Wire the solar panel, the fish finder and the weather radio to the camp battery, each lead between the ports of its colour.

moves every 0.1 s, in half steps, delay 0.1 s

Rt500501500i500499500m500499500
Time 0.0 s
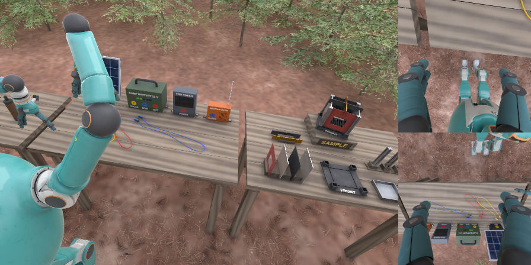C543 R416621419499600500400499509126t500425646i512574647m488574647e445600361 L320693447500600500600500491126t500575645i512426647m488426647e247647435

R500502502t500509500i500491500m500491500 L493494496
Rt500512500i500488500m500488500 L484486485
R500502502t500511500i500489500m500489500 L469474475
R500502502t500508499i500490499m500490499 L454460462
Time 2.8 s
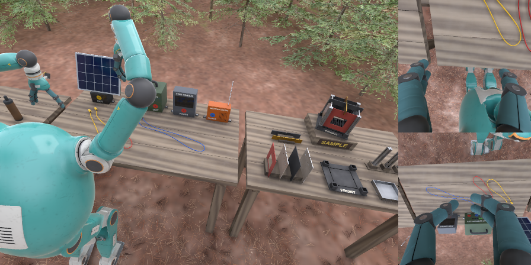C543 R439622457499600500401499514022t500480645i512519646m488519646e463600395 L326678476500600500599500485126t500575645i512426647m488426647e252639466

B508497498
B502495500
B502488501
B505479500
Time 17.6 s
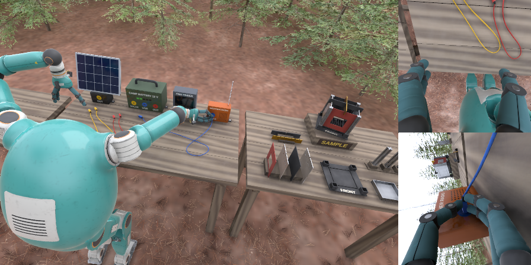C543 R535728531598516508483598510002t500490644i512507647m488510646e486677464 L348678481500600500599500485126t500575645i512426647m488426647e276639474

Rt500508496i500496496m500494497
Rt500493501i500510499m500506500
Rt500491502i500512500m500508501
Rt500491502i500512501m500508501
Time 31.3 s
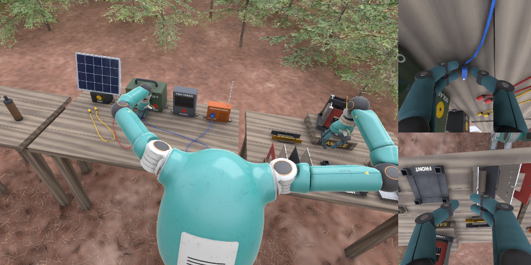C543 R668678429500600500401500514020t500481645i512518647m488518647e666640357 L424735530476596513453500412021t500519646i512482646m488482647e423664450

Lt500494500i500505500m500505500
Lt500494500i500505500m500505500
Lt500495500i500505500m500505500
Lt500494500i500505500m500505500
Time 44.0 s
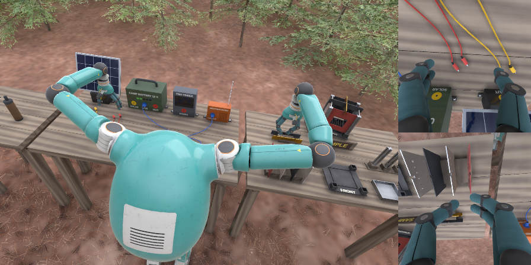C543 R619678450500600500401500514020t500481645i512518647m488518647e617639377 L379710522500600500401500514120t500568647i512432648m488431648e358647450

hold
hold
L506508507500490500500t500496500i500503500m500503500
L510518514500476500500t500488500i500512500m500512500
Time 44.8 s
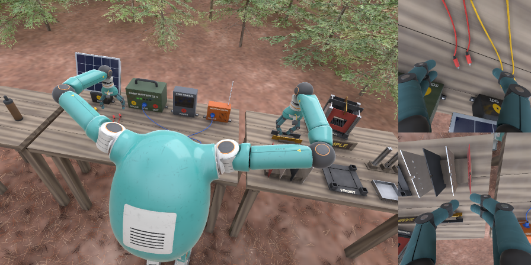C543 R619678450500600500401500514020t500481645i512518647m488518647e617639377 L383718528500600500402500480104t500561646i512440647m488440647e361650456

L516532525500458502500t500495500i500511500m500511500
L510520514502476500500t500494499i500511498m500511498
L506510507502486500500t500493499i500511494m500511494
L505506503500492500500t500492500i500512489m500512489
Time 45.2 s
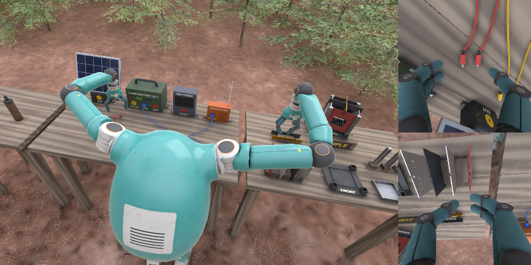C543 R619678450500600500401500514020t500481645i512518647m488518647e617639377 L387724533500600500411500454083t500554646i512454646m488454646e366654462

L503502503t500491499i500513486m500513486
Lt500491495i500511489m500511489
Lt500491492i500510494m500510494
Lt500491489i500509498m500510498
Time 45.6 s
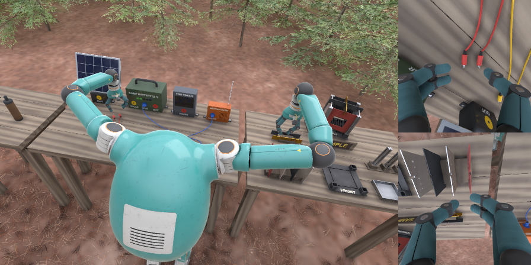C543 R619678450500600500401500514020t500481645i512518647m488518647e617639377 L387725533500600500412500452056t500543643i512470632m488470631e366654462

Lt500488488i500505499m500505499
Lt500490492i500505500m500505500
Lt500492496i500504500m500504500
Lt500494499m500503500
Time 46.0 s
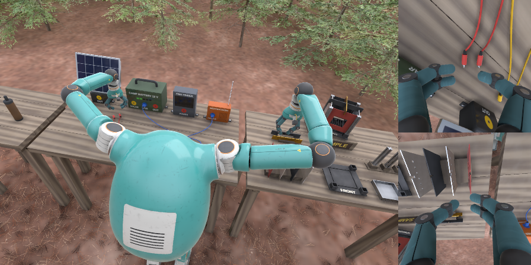C543 R619678450500600500401500514020t500481645i512518647m488518647e617639377 L387725533500600500412500452035t500530630i512477631m488478630e366654462

Lt500495500
L500504500
L503520495497500505500t500494498i500503499m500503499
L506540490495500512500t500497500i500501500m500501500
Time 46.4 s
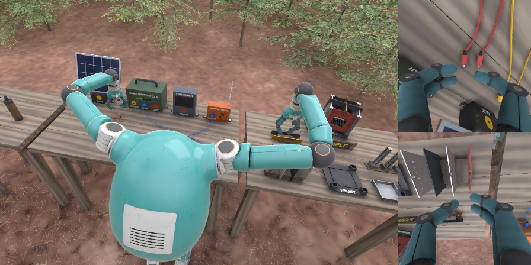C543 R619678450500600500401500514020t500481645i512518647m488518647e617639377 L387725533499600500412499452028t500524630i512480631m488480630e366654462

L509556487493502514500t500497498i500503499m500503499
L509564485491502515500t500493497i500506498m500506498
L506554490494500510500t500500501i500499500m500499500
L501536498499500504500t500501502i500497501m500497501
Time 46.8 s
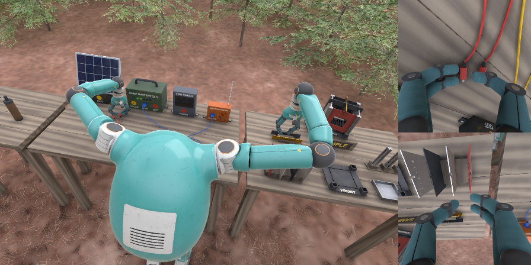C543 R619678450500600500401500514020t500481645i512518647m488518647e617639377 L389738530490599494412488454017t500518627i512484629m488484629e369659466

L500518498
hold
Lt500495501i500504501m500504501
hold
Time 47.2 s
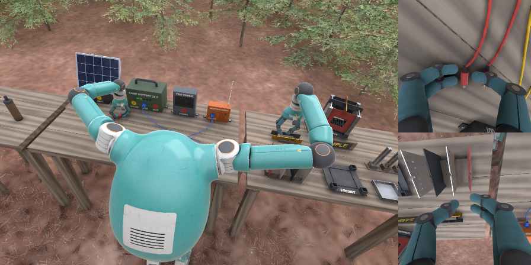C543 R619678449500600500401500514020t500481645i512518647m488518647e617639377 L389740530488599494413487453022t500520629i512481630m488481630e370660467

Lt500495500i500505500m500505500
Lt500496500i500505500m500505500
Li500505500m500505500
Lt500497501i500505500m500505500
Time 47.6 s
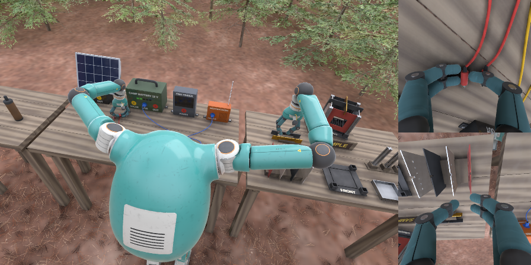C543 R619678450500600500401500514020t500481645i512518647m488518647e617639377 L389740530488599494413487453011t500515629i512487631m488486631e370660467

Lt500497501i500505500m500505500
Lt500501501i500505500m500500499
Lt500502500i500502500
Lt500491495i500506496m500508496
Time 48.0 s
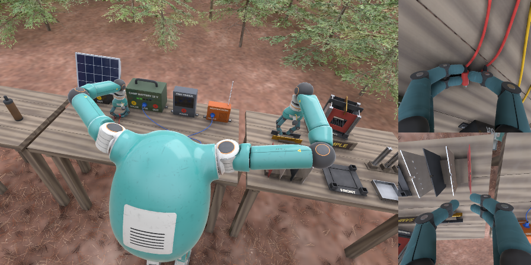C543 R619678450500600500401500514020t500481645i512518647m488518647e617639377 L389740530488599494413487453007t500515630i512491631m488489631e370660467

Lt500481488i500512491m500515492
Lt500476482i500517487m500520487
Li500518487m500520487
Lt500477482i500519487m500521487
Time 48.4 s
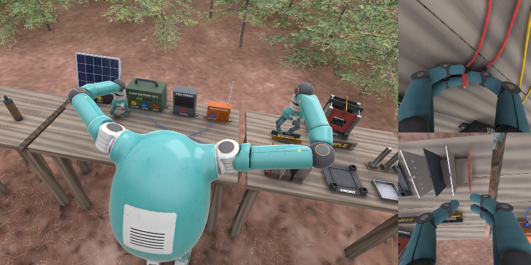C543 R619678450500600500401500514020t500481645i512518647m488518647e617639377 L389740530488599494413487453004t500512629i512492630m488490630e370660467

hold
hold
hold
hold
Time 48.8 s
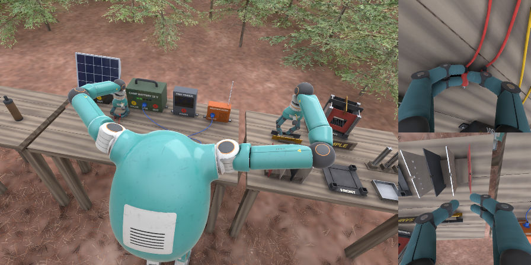C543 R619678450500600500401500514020t500481645i512518647m488518647e617639377 L389740530488599494412487453004t500512629i512492630m488490630e370660467

hold
hold
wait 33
L498490499
L502470500501502498500e494480493
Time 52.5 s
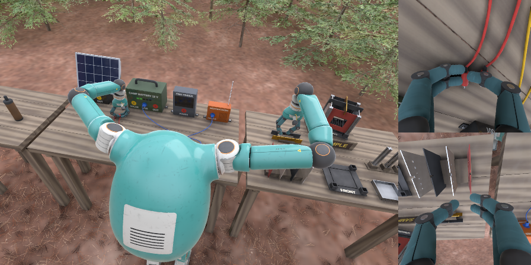C543 R619678450500600500401500514020t500481645i512518647m488518647e617639377 L389740530488599494412487453004t500512629i512492630m488490630e370660467

L516444500504506491500e488470484
L538430497507512486500e485468481
L563434495507522486500e493472489
L587448493503530487500
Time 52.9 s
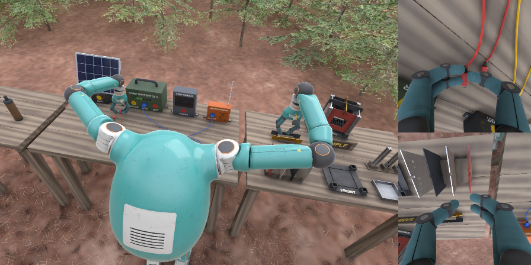C543 R619678450500600500401500514020t500481645i512518647m488518647e617639377 L393730530494600498410493457004t500512629i512492630m488490631e368655464

L602466496502536491500
L606484495499538496500
L608488494500538498500
L606490497500536500500
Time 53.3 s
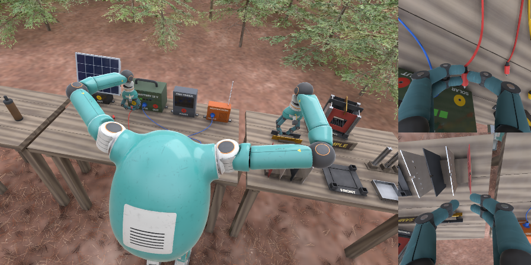C543 R619678450500600500401500514020t500481645i512518647m488518647e617639377 L414721529500600500402500482004t500512629i512492630m488490631e372653467

L603496500500534500500
L594506504500532500500e557502538
L567526514500522500500e551512533
L544538526500514500500
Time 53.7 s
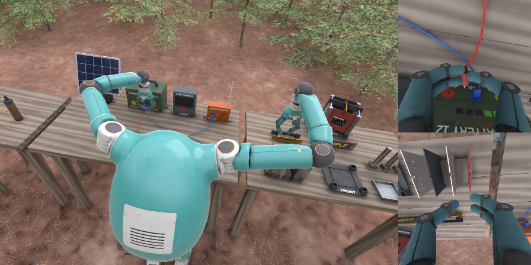C543 R619678450500600500401500514020t500481645i512518647m488518647e617639377 L436721528500600500400500508004t500512629i512492630m488490631e383654476

L520538524
L506526517
L500516510
L499510506
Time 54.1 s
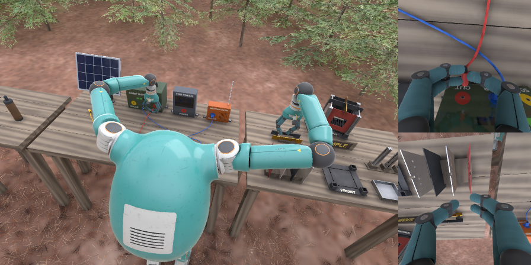C543 R619678450500600500401500514020t500481645i512518647m488518647e617639377 L442728533499600500401499514004t500512629i512492630m488490631e390658480

L499506504
hold
hold
hold
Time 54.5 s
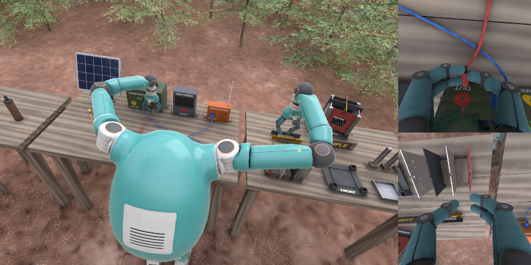C543 R619678450500600500401500514020t500481645i512518647m488518647e617639377 L442729534500600500401500514004t500512629i512492630m488490631e391659481

hold
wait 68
L506500515500500498500
L509498529498502499500
L510498531
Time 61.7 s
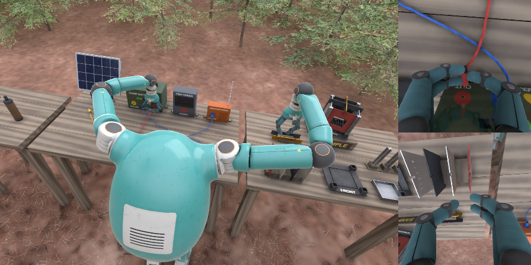C543 R619678450500600500401500514020t500481645i512518647m488518647e617639377 L443729536500600500401500514004t500512629i512492630m488490631e392659481

L507498527
L503500522502500500500
L502500516506500499500
L501498512510500498500
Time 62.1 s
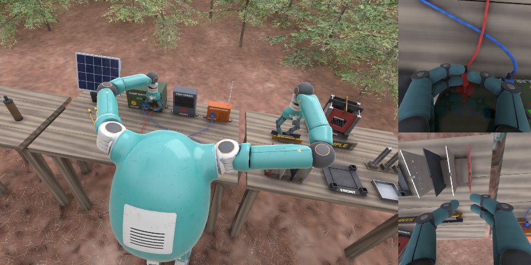C543 R619678450500600500401500514020t500481645i512518647m488518647e617639377 L444729541500600499401501515004t500512629i512492630m488490631e397661483

L501496514512500499500
L502494516512500499500
L503492520512500497500t500476481i500520487m500522486
L503488522
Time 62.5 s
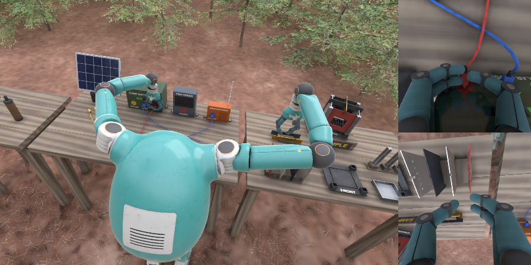C543 R619678449500600500401500514020t500481645i512518647m488518647e617639377 L444729543501600506401500515004t500512630i512492630m488490631e396660483

L504488524
Lt500475479i500521485m500523484
L504492517
hold
hold
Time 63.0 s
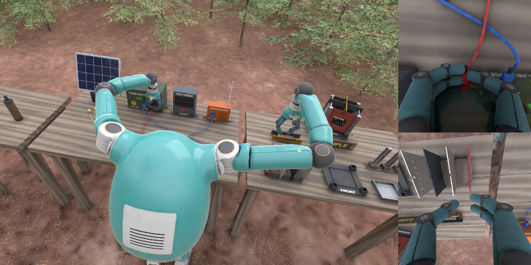C543 R619678449500600500401500514020t500481645i512518647m488518647e617639377 L444729544502600507401500515004t500512631i512493631m488490632e396660483

L503494512
L502496508
L501498504
L502498500t500475479i500521485
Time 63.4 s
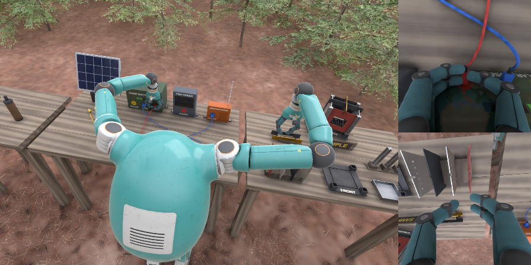C543 R619678449500600500401500514020t500481645i512518647m488518647e617639377 L444729544502600508401501515004t500512631i512493631m488490632e395660482

L501498498t500482485i500514490m500516488
Lt500496495i500499497m500501496
Lt500508500i500489499m500491498
Lt500510501i500487500m500489499
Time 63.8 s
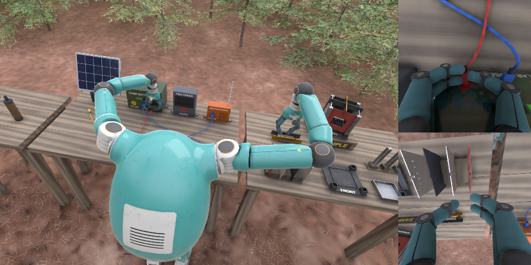C543 R619678450500600500401500514020t500481645i512518647m488518647e617639377 L444729544502600509401501515005t500513630i512492630m488489631e394660482

L502500500t500511501i500488501m500489500
Lt500505500i500494501m500495501
Lt500500499i500498500m500499500
hold
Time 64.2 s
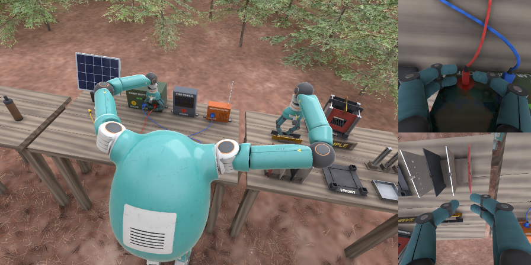C543 R619678450500600500401500514020t500481645i512518647m488518647e617639377 L444728544502600509401501515026t500522630i512480630m488479631e394660482

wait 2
L499484494
L497466486498498500500
L493452463494494501500
L481452441488488503500
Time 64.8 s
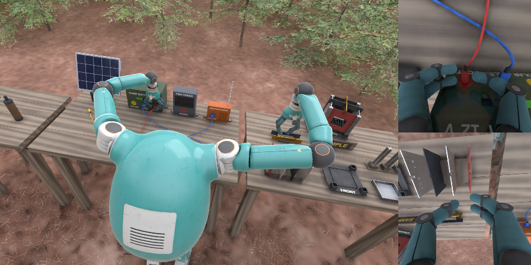C543 R619678450500600500401500514020t500481645i512518647m488518647e617639377 L444725542502600508401501515024t500521630i512480630m488480631e393658482

L447468443488478503500
L413488457490470500500
L391504475494466499500e431488455
L386512489496466499500e437488452
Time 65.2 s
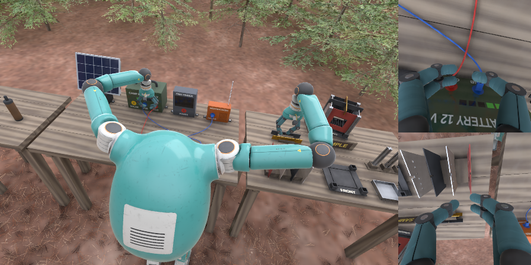C543 R619678450500600500401500514020t500481645i512518647m488518647e617639377 L433718531500600501400500499024t500521630i512480630m488480631e382653475

L386514495498468500500
L386514497500468500500
L386516497500468500500
L386514497500468500500
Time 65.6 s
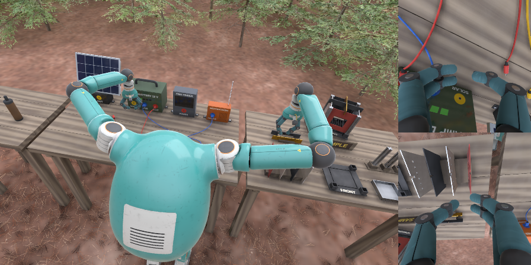C543 R619678450500600500401500514020t500481645i512518647m488518647e617639377 L408721529500600500403500474024t500521630i512480630m488480631e369652465

L392514497500470502500
L405512498500472502500
L432508498500480500500
L458504498500488500500
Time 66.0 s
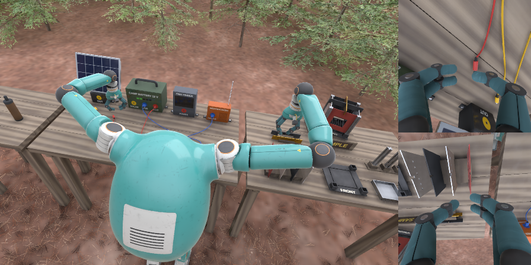C543 R619678450500600500401500514020t500481645i512518647m488518647e617639377 L385724528500600500412500453024t500521630i512480630m488480631e363652458

L479504499
L490502500500498502500
L494500501500498500500
L498500500500498500500
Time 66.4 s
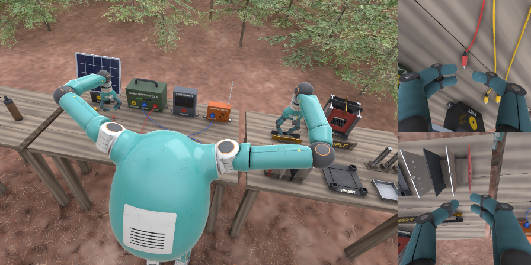C543 R619678450500600500401500514020t500481645i512518647m488518647e617639377 L379725528500600500415500448024t500521630i512480630m488480631e361653456

L500500500
hold
hold
L503518495500502500500
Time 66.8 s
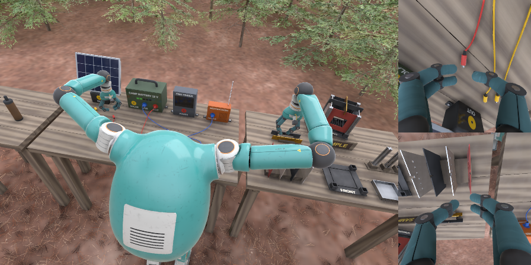C543 R619678450500600500401500514020t500481645i512518647m488518647e617639377 L378725528500600500415500447024t500521630i512480630m488480631e361653456

L508540490500504500500
L509558485500506500500
L509562487500506500500
L506552492500504500500
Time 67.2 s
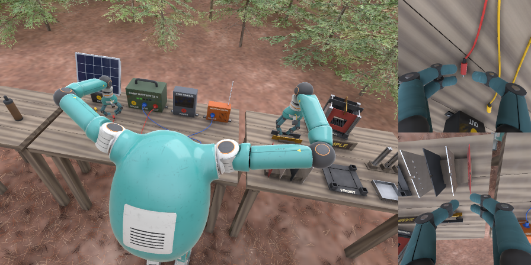C543 R619678450500600500401500514020t500481645i512518647m488518647e617639377 L379732526500600500414500450024t500521630i512480630m488480631e361655456

L503536497
L500518500
hold
hold
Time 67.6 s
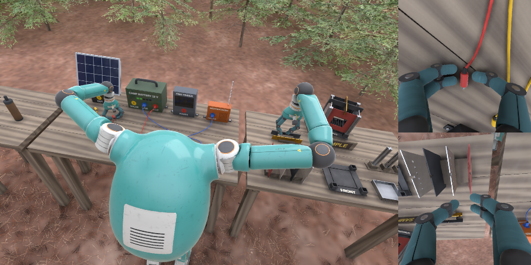C543 R619678450500600500401500514020t500481645i512518647m488518647e617639377 L380740525500600500413500451024t500521629i512480630m488480630e361658457

Lt500496500i500504500m500504500
Lt500495500i500505500m500505500
hold
Lt500497500i500505500m500505500
Lt500498500i500505500m500504500
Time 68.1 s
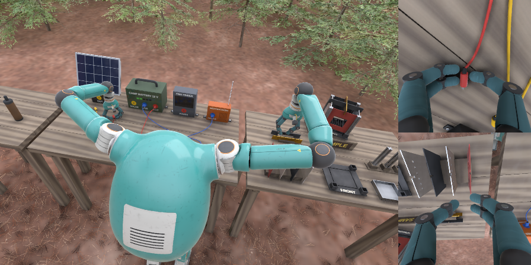C543 R619678450500600500401500514020t500481645i512518647m488518647e617639377 L380740525500600500413500451015t500516629i512484630m488484630e361658457

Lt500497500m500504500
Lt500497500i500505500m500504500
Lt500501500i500504500m500500501
Li500505500m500499500
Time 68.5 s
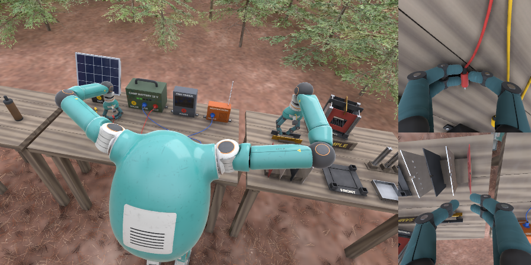C543 R619678450500600500401500514020t500481645i512518647m488518647e617639377 L380740525500600500413500451009t500514630i512489630m488488630e361658457

Lt500496498i500502499m500503499
Lt500486491i500508494m500511494
Lt500478485i500514490m500518489
Lt500477483i500518487m500520487
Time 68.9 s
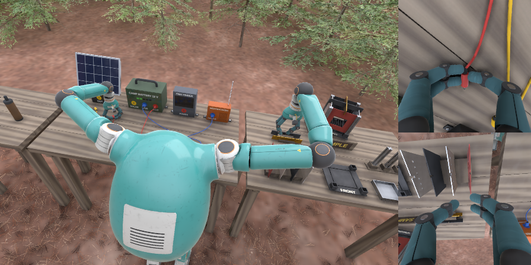C543 R619678450500600500401500514020t500481645i512518647m488518647e617639377 L380741525500600500413500451005t500512628i512491630m488489630e361658457

Li500518488
Lt500479485m500520488
hold
Lt500479484i500519488
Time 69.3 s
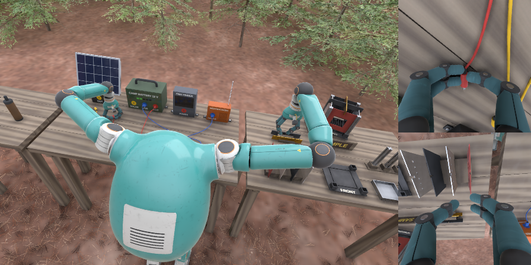C543 R619678450500600500401500514020t500481645i512518647m488518647e617639377 L380741525500600500413500451004t500511628i512491629m488489630e361658457

L502498500
L502482500
L506462499
L522440499500504500500e499472494
